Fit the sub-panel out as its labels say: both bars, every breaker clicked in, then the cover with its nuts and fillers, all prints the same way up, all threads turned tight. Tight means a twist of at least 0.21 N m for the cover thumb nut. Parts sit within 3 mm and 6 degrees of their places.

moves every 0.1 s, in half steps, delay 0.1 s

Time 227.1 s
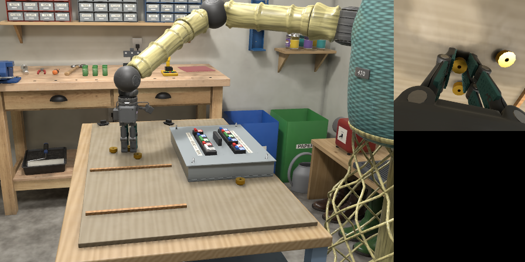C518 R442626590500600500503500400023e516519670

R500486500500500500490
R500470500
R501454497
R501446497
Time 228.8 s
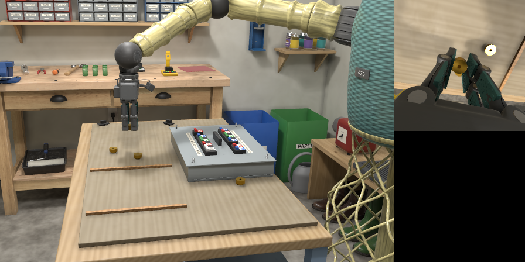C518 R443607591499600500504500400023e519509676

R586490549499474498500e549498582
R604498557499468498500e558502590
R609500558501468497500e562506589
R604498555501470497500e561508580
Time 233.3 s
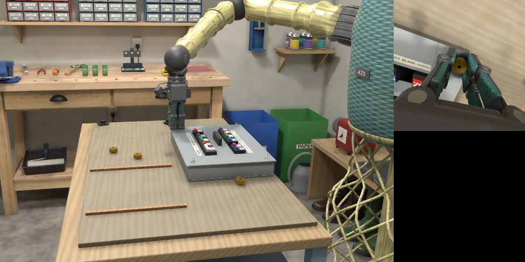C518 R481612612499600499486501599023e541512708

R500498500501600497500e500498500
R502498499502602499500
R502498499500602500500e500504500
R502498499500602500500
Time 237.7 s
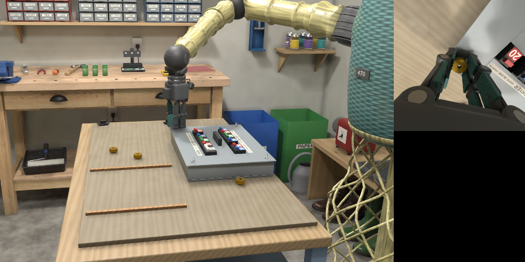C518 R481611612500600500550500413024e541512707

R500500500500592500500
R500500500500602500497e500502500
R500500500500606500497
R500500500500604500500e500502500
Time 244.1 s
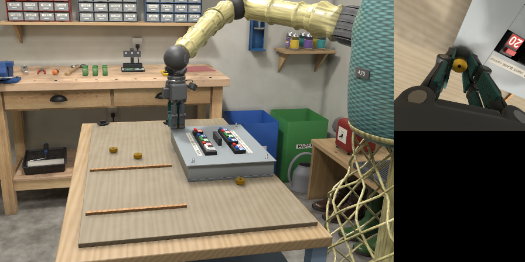C518 R481611612500600500523500403024e541512707

R502500499500604500500
R502500499500604500500e499498498
R502500499500604500500e500508500
R502500499500604500500
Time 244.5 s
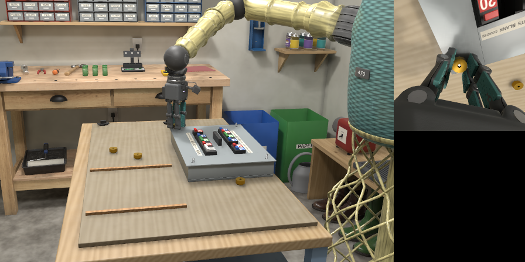C518 R481611612500600500449500414024e541512708

R502500499499606498500
R502500499499604498500e500502500
R502500499501604497500
R502500499501604497500e500500500
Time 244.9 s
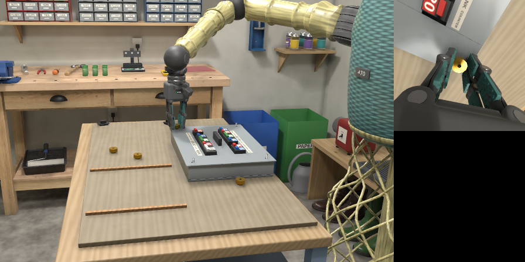C518 R481611612500600499403500475024e541512708

R502500499502604499500
R502500499502604499500e501502502
R502500499499606498500
R502500499499604498500e500502500
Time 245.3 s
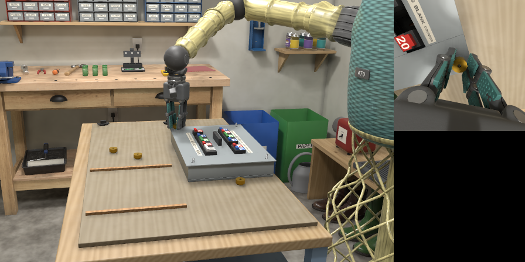C518 R481612612500600499414500550024e541512708

R502500499499604498500
R502500499499604498500e500502500
R502500499501606497500
R500500500499606498500e500502500
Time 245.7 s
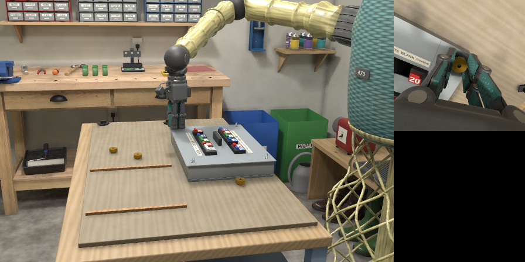C518 R481612612500600499474501596024e541512708

R500500500500604500500
R500500500500604500500e500502500
R500500500500604500500
R500500500502604499500e497502497
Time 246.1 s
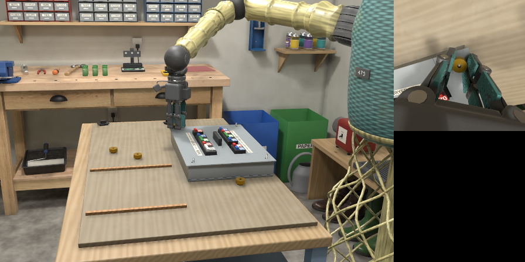C518 R481612612499600499549501587024e541512708

R500500500501604497500
R500500500499604498500e500502500
R500500500500598500500
R500500500500580500500
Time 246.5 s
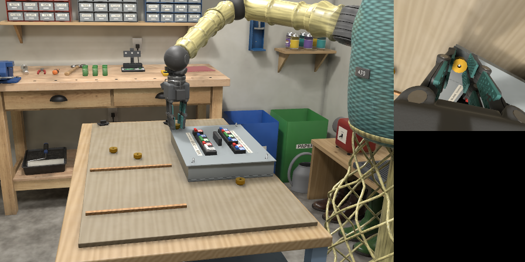C518 R481612612500600499596501528024e541512708

R500500500502554499500e501502502
R500500500502526499500
hold
R500500500500500500500
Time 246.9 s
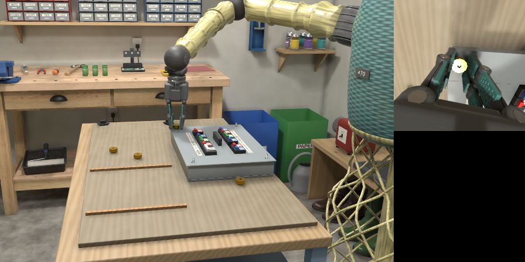C518 R481612612500600500600500495024e541513708

hold
R500500500500488500511
R502500499500468500500
R502500499500442500500
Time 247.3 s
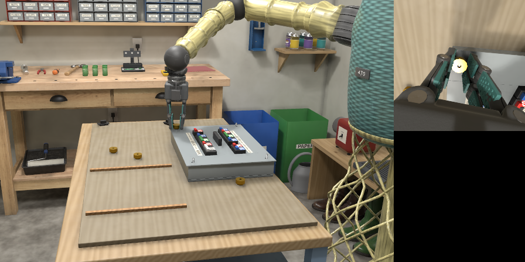C518 R481612612500600500600500501028e541512708

R501498497500418500500e500500500
R499498498500404500500
R499498498500400500500e501502502
R499498498499398503500
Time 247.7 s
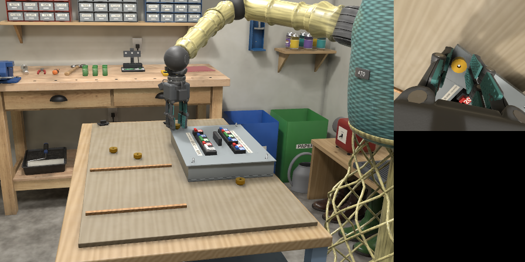C518 R481612612500600500581500559035e541512708

R502500499498400501500
R502500499500400500500e500502500
R501498497501400502500
R501500497501400502500e501504502
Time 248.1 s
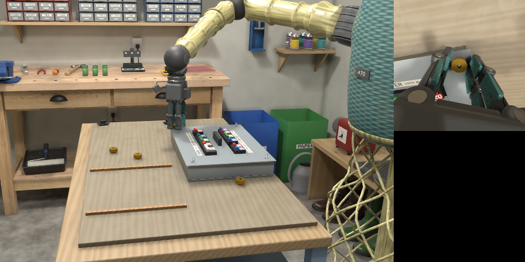C518 R481612612500600499519501598035e541512708

R500498500500400500500
R500500500500400500500
R499498498500400500500e501504502
R501498497500398500500
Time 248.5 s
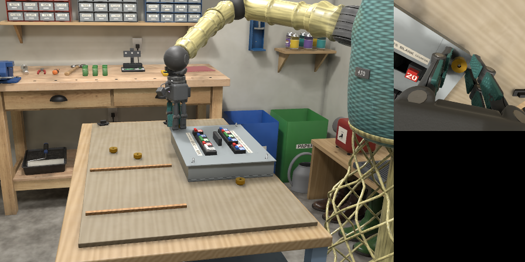C518 R481612612500600499447501585035e541512708

R502500499500400500500
R500500500501400502500e500498500
R500498500501398502500
R502498499500396500500e500500500
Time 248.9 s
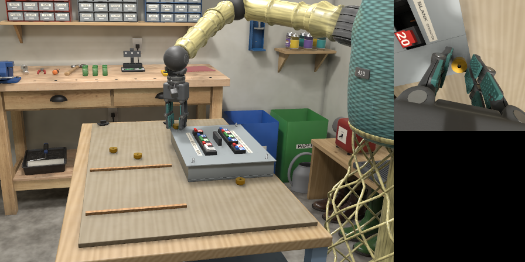C518 R481612612500600500403500526035e541512708

R501498497500396500500
R502500499500396500500e501506502
R500498500500394500500
R500500500500394500500
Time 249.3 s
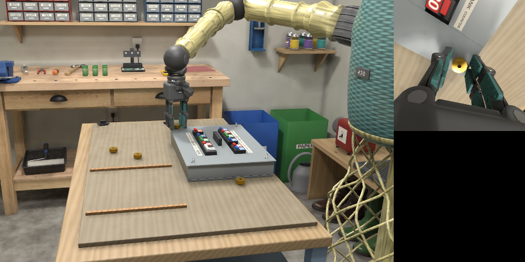C518 R481612612500600500409500460035e541512708

R501500497498394501500e499498498
R501500497498410501500
R500498500500430500486e501506502
R500498500500474500500
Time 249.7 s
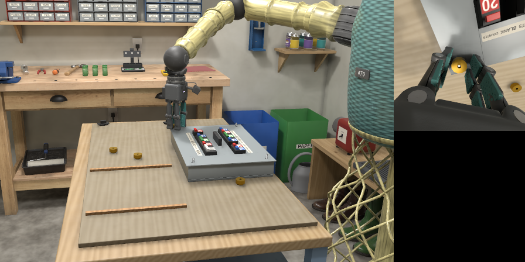C518 R481612612500600500466500406035e541512707

R502500499500522500500
R502500499500562500500
R502500499500588500500e499500498
R502500499500602500495
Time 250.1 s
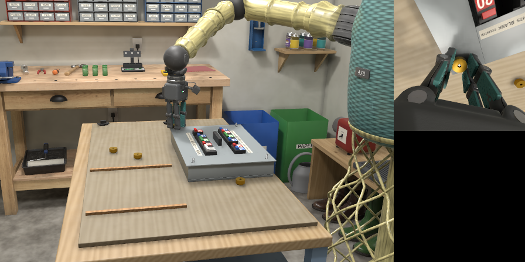C518 R481611612500600500446500416025e541512708

R502500499502604499500e501504502
R502500499502604499500
R502500499500604500500
R502500499499604498500e499498498
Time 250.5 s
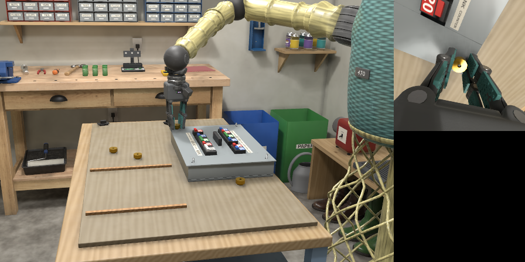C518 R481612612500600500405500468024e541513708

R502500499499604498500e500504500
R502500499499604498500
R502500499501604497500e497502497
R501500497501604497500
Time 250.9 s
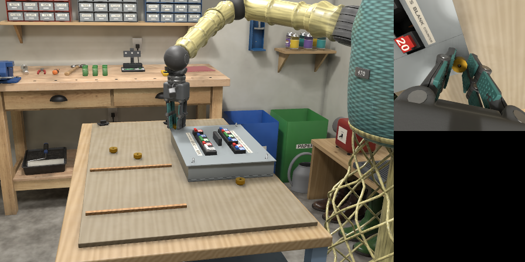C518 R481612612500600499415501552024e541512708

R501500497500604500500e500502500
R502500499500600500500
R502500499500586500500
R502500499499572498500e500504500
